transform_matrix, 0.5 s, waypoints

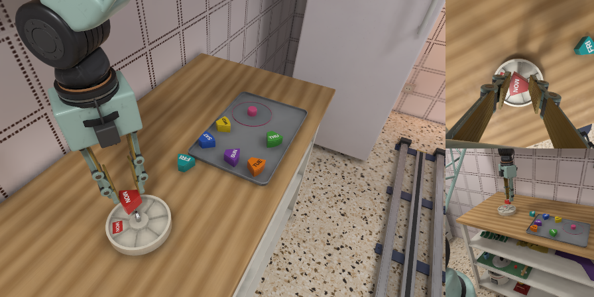R 877 190 114, -1 -2 -100, -52 -85 2, 40. Camera 508 444 611, 34 -64 -69, -88 -48 1
matrix: 0.851 -0.525 -0.009 0.877 -0.525 -0.851 -0.015 0.190 0.001 0.017 -1.000 0.114; gripper: 0.040

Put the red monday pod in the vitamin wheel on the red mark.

matrix: 0.708 -0.706 0.002 0.889 -0.706 -0.708 0.003 0.226 -0.001 -0.004 -1.000 0.112; gripper: 0.001
